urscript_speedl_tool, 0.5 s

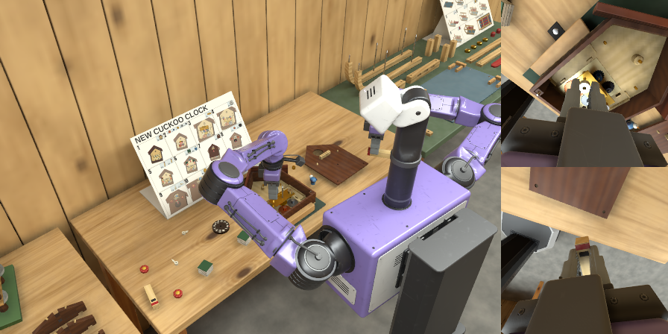R 382 1049 1326, 1 100 0, 32 0 95, 19. L 23 1102 1175, 0 100 0, 15 0 99, 17. Base. Camera 2031, -3 64 77, 100 5 0

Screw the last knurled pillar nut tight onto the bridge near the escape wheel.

speedl(in_tool([0.000, 0.000, 0.000, 0.00, 0.00, 0.00]), a=5) # right
rq_move(255) # right
speedl(in_tool([0.001, -0.001, 0.017, 0.00, 0.00, 0.00]), a=5) # left
rq_move(255) # left
set_base([0.000, 0.000, 0.000])
